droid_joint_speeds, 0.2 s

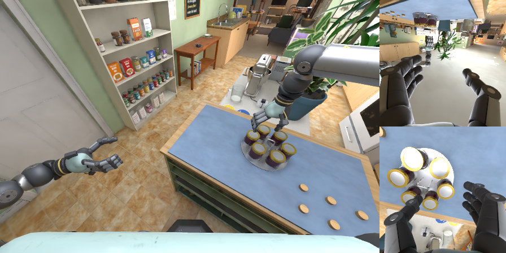R joints 124 50 -127 99 -77 19 52, 533 -354 1096, 0 0 -100, 16 99 0, 84, tips 0 -51 145, 23 49 147, 0 50 147, -23 50 146. L joints 79 105 -121 120 14 51 -30, 394 298 1115, 44 -90 -2, 90 44 1, 83, tips 0 51 145, 23 -50 147, 0 -50 147, -23 -50 147. Torso joints 817. Base. Camera 133 2 1543, 67 1 -74, 1 -100 0

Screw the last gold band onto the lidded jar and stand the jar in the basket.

done
